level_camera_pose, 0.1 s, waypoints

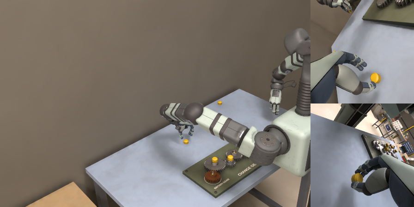R 568 1147 1738, 0 100 0, -37 0 -93, 17, tips 12 23 104, 20 51 106, 5 53 105, -9 34 49. L 83 1160 1585, 1 100 0, -84 0 -55, 39, tips 12 -14 104, 20 -65 106, 6 -65 105, -8 -34 55. Base. Camera 1209, -3 52 85, 100 6 0
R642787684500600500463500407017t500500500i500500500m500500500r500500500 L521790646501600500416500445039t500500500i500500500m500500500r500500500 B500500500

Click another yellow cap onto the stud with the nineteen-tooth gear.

R631784662500600500460500408002t503524492i498488496m500491496r500501498 L520791647500600500416500445039r500500499
